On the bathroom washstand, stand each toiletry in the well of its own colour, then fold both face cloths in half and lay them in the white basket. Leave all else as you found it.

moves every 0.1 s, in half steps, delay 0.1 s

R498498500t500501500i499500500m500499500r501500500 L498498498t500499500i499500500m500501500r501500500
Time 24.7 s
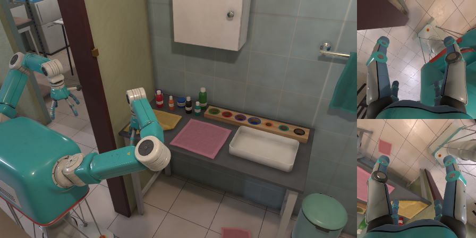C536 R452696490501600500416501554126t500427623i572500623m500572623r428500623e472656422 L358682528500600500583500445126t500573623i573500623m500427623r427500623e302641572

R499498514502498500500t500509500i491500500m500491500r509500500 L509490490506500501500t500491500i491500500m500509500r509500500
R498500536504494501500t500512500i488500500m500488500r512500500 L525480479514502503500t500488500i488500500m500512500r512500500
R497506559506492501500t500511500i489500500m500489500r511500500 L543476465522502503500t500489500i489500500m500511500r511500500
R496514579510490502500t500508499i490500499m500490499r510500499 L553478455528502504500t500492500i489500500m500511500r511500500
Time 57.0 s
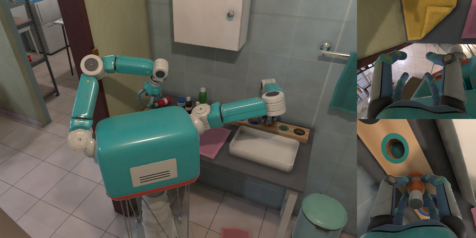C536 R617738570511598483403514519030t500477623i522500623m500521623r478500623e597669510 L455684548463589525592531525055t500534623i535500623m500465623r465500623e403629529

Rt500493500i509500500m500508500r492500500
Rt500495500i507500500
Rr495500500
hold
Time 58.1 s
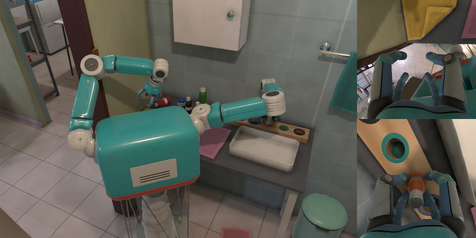C536 R617737570511598482403514518044t500471623i529500623m500529623r471500624e597669510 L455684548463589525592531525055t500534623i535500623m500465623r465500623e403629529

R478424505500496500500t500488500i512500500m500512500r488500500
R454418514500492500500t500488500m500512500e500500500
R429428523500488500500e500502508
R412442527502486500500e500498518
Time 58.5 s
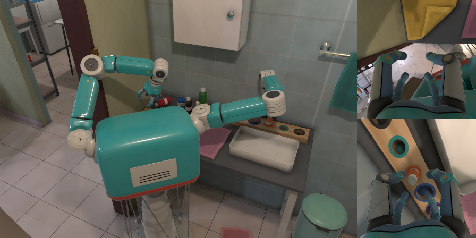C536 R612723571511598483402514516061t500462623i537500624m500537623r463500624e597668509 L455684548463589525592531525055t500534623i535500623m500465623r465500623e403629529

R401456531502484502500e499494531
R396466534502484502500e499494541
R395478538500486502500
R395486540502488502500
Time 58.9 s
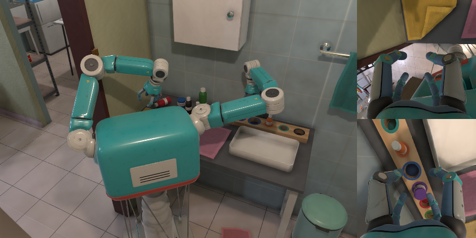C536 R592713578513598486401514505069t500459623i541500623m500541623r459500624e597668514 L455684548463589525592531525055t500534623i535500623m500465623r465500623e403629529

R395492540502488502500
R397496540502488502500
R396502542502488502500
R396506542500488502500
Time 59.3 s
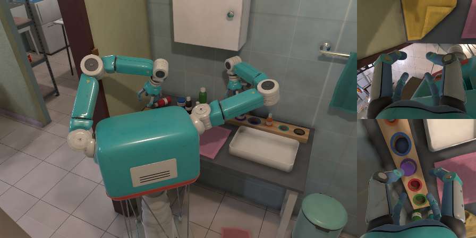C536 R570711586514598488401514495069t500459623i541500623m500541623r459500624e594665529 L455684548463589525592531525055t500534623i535500623m500465623r465500623e403629529

R396508542500488502500
R398508544502490502500
R400508545502490502500e450488585
R400510545502490502500e445486580
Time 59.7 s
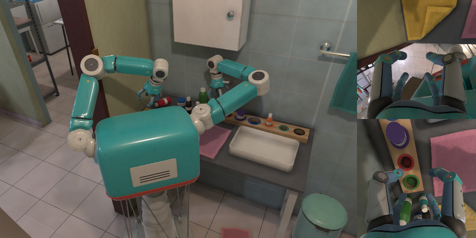C536 R547713596514598489402513487069t500459623i541500623m500541623r459500624e587662547 L455684548463589525592531525055t500534623i535500623m500465623r465500623e403629529

R399510547502488502500
R401510549502488502500
R404510554502488502500
R407510557502486502500
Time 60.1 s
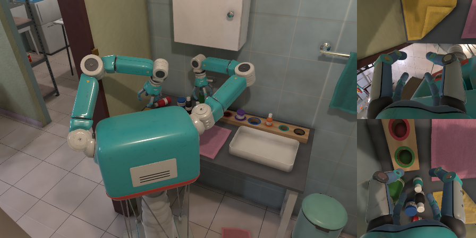C536 R526716607514599491403512479069t500459623i541500623m500541623r459500624e574661565 L455684548463589525592531525055t500534623i535500623m500465623r465500623e403629529

R412510564502484502500
R417510569502484500500
R421512574504484501500
R429518576503484503500
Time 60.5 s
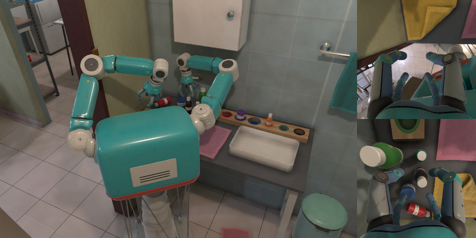C536 R504718623514599493406511467069t500459623i541500623m500541623r459500624e550664582 L455684548463589525592531525055t500534623i535500623m500465623r465500623e403629529

R445538563502486502500
R461558546502490502500
R483560523502494500500
R495548505
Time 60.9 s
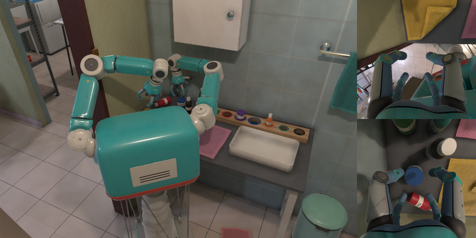C536 R493726635513599494409510459069t500459623i541500623m500541623r459500624e539670588 L455684548463589525592531525055t500534623i535500623m500465623r465500623e403629529

R500524498
R500506498
hold
hold
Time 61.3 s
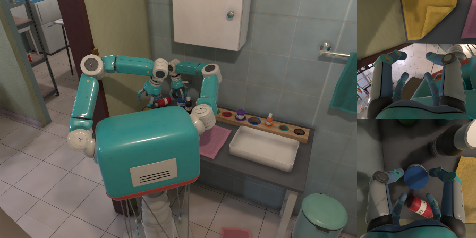C536 R493733636513599495410510458069t500459623i541500623m500541623r459500624e538673589 L455684548463589525592531525055t500534623i535500623m500465623r465500623e403629529

hold
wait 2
R503496497
hold
R500496498
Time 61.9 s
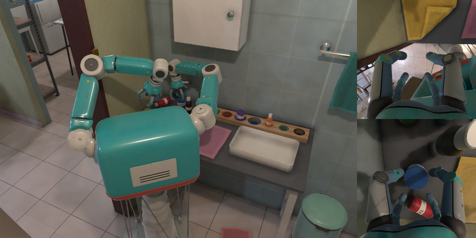C536 R493733635513599495410510458069t500459623i541500623m500541623r459500624e538673588 L455684548463589525592531525055t500534623i535500623m500465623r465500623e403629529

hold
hold
R505514495
R510528494t500504500i495500500m500496500r505500500e506504499
R509532496t500505500m500495500e506508499
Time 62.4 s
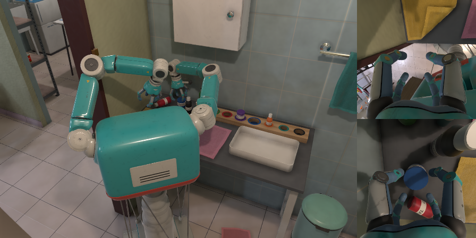C536 R493734635513599495410510458069t500459623i541500623m500541623r459500624e538673588 L455684548463589525592531525055t500534623i535500623m500465623r465500623e403629529

R502524498t500505500i495500500m500495500r505500500
R500514498t500505500i494500500m500495500r506500500
R500504498t500505500i494500500m500495500r506500500
Rt500499500i494500500m500495500r506500500
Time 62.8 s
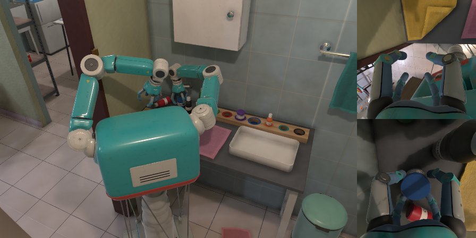C536 R494740635513599495410510458059t500464623i536500624m500536623r464500624e539675589 L455684548463589525592531525055t500534623i535500623m500465623r465500623e403629529

Rt500499500i499500500m500495500r506500500
Rm500495500r501500499
Rm500495500
Rm500495500
Rt500505499i492500498m500494498r509500498
R500494498t500513497i481500494m500484494r519500494
